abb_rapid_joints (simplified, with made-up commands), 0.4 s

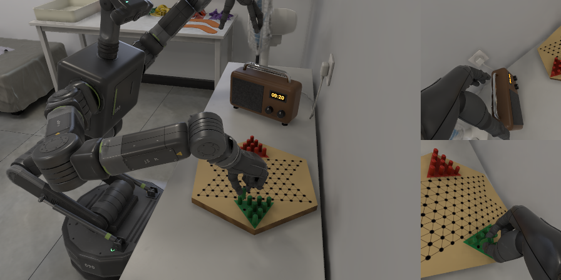R joints 120 56 -88 74 109 -70 -24, 643 -325 84, 0 1 -100, 74 67 0, 1, tips 15 35 124, 16 57 125, 6 45 62, -10 42 56, -22 42 51. L joints 154 33 -85 87 98 -100 55, 512 137 330, 0 0 -100, -100 0 0, 96, tips 15 12 123, 21 -106 124, 4 -106 125, -13 -107 122, -28 -104 102. Torso joints 105. Base. Camera 734 -895 625, -24 78 -57, 96 29 0
T_ROB_R: MoveAbsJ [120.3,55.8,-88.4,74.1,108.9,-69.7,-24.3], v10, fine, tool0;
T_ROB_R: g_MoveTo 0.7;
T_ROB_R: Set_thumb [14.7,35.1,124.0];
T_ROB_R: Set_index [16.2,56.8,125.3];
T_ROB_R: Set_middle [6.3,45.0,62.4];
T_ROB_R: Set_ring [-10.4,41.8,56.2];
T_ROB_R: Set_little [-21.8,41.7,50.9];
T_ROB_L: MoveAbsJ [153.8,33.1,-85.4,87.0,97.6,-100.2,55.0], v10, fine, tool0;
T_ROB_L: g_MoveTo 96.0;
T_ROB_L: Set_thumb [15.1,12.0,123.1];
T_ROB_L: Set_index [21.1,-105.6,124.2];
T_ROB_L: Set_middle [4.0,-106.2,125.3];
T_ROB_L: Set_ring [-12.5,-106.9,121.5];
T_ROB_L: Set_little [-28.1,-104.4,102.2];
Set_torso [105.1];
Set_base [0.0,0.0,0.0];

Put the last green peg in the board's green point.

T_ROB_R: MoveAbsJ [117.3,55.9,-88.2,73.2,108.4,-67.4,-26.3], v80, fine, tool0;
T_ROB_R: g_MoveTo 0.2;
T_ROB_R: Set_thumb [16.8,46.5,120.1];
T_ROB_R: Set_index [18.0,45.6,121.3];
T_ROB_R: Set_middle [6.3,45.0,62.2];
T_ROB_R: Set_ring [-10.5,42.4,55.7];
T_ROB_R: Set_little [-21.1,40.9,51.5];
Set_base [-0.2,0.0,0.0];
